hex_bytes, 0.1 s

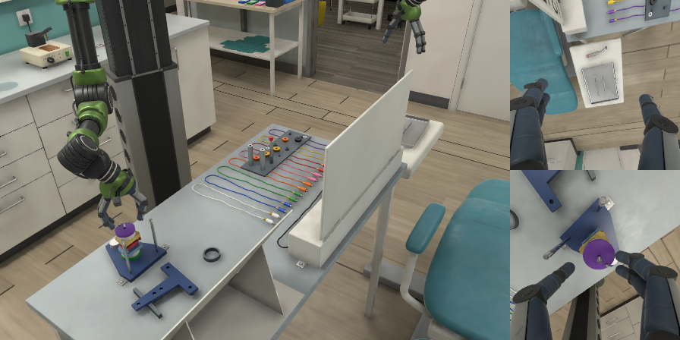R -378 772 939, -1 100 0, -95 -1 -32, 59, tips 0 -38 145, 12 37 146, -12 38 147. L 504 514 1553, -1 100 0, -63 -1 77, 126, tips 0 75 145, 12 -74 147, -12 -74 147. Base. Camera 909, -2 55 83, 100 3 0

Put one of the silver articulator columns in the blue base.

7657217B680080080089180081D8068007E28008007DC800800800800800800800000800800800800800800800800800800800800
